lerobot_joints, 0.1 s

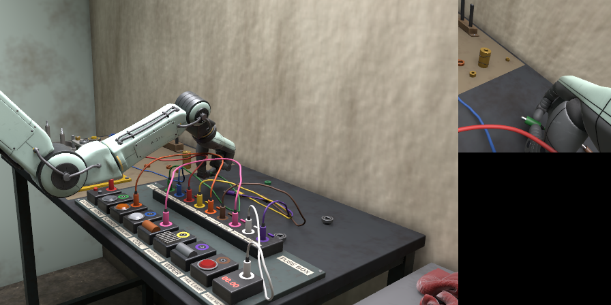R joints 33 33 81 18 -77 -12, 711 -301 42, 8 13 -99, 96 -28 4, 0, tips 21 42 128, 25 67 131, 8 54 76, -13 52 67. Torso joints 624. Base. Camera -471 -829 476, 89 36 -27, 38 -93 2
{"j1.pos": 32.8, "j2.pos": 33.0, "j3.pos": 80.7, "j4.pos": 17.6, "j5.pos": -77.2, "j6.pos": -12.4, "grip.pos": 0, "thumb_x.pos": 20.8, "thumb_y.pos": 42.1, "thumb_z.pos": 127.9, "index_x.pos": 24.5, "index_y.pos": 67.3, "index_z.pos": 130.8, "middle_x.pos": 8.3, "middle_y.pos": 54.3, "middle_z.pos": 75.7, "ring_x.pos": -13.4, "ring_y.pos": 52.0, "ring_z.pos": 66.9, "t1.pos": 624.0, "forward.pos": 0.0, "left.pos": 0.0, "turn_left.pos": 0.0}

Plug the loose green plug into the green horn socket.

{"j1.pos": 32.6, "j2.pos": 32.0, "j3.pos": 88.0, "j4.pos": 18.0, "j5.pos": -79.2, "j6.pos": -17.9, "grip.pos": 0, "thumb_x.pos": 22.8, "thumb_y.pos": 50.1, "thumb_z.pos": 124.9, "index_x.pos": 25.5, "index_y.pos": 59.3, "index_z.pos": 126.8, "middle_x.pos": 8.4, "middle_y.pos": 54.4, "middle_z.pos": 75.7, "ring_x.pos": -13.4, "ring_y.pos": 51.2, "ring_z.pos": 67.3, "t1.pos": 624.0, "forward.pos": 0.1, "left.pos": 0.0, "turn_left.pos": 0.0}
